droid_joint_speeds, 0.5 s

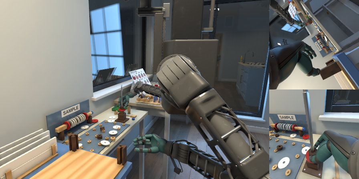R joints -22 37 42 91 84 -68 -10, 390 -572 108, 15 56 -82, 96 -27 0, 16, tips 15 25 124, 15 66 125, 7 45 62, -11 43 55. L joints -44 35 -57 125 -126 -45 21, 188 42 129, 97 23 -2, -23 97 -1, 45, tips 15 -17 124, 24 -77 126, 7 -77 125, -10 -40 66. Torso joints 371. Base. Camera 90 781 557, 14 -97 -22, -99 -15 0

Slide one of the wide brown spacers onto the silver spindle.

[0.00, 0.03, 0.04, -0.01, 0.02, -0.03, 0.00, 0.76, -0.003, -0.043, 0.008, -0.005, 0.042, 0.009, 0.000, 0.000, 0.000, 0.000, 0.000, 0.000, 0.00, 0.00, 0.00, 0.00, 0.00, 0.00, 0.00, 0.53, 0.000, 0.000, 0.000, 0.000, 0.000, 0.000, 0.000, 0.000, 0.000, 0.000, 0.000, 0.000, 0.000, 0.000, 0.000, 0.000]
